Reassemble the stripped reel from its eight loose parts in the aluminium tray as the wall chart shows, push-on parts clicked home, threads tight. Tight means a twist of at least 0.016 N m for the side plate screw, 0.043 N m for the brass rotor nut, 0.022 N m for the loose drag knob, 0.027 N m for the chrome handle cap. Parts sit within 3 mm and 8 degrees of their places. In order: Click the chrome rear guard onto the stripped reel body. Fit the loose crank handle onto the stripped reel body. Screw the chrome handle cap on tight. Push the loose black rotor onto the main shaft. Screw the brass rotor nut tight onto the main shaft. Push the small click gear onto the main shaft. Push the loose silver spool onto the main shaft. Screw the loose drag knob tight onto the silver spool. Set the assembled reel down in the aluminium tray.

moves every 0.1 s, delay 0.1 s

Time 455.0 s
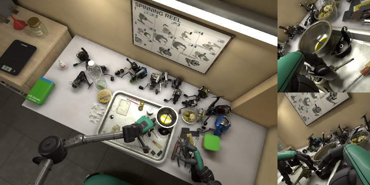C569 R557736262409525533529482594029t515525625i524569625m507569625r490540566l478539560e557722149 L514747291498600500422498437084t515504625i524408626m506401626r490457556l478458551e412699261

L500501500t500467501m499518500
hold
hold
L499499500
hold
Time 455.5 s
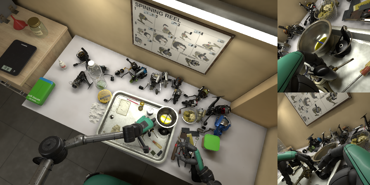C569 R557736262409525533529482594029t515525625i524569625m507569625r490540566l478539560e557722149 L514748291498600500422498437084t515504625i524408626m506401626r490457556l478458551e412699261

hold
L500500500
L500501500
hold
hold
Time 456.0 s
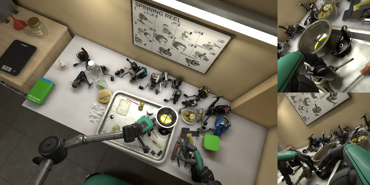C569 R557736262409525533529482594029t515525625i524569625m507569625r490540566l478539560e557722149 L514748291498600500422498437084t515504625i524408626m506402626r490457556l478458551e412699261

L498500501500507500500
L497500502500515500500
L496499503500520500500
L497500503500520500500
L497500503500520500500
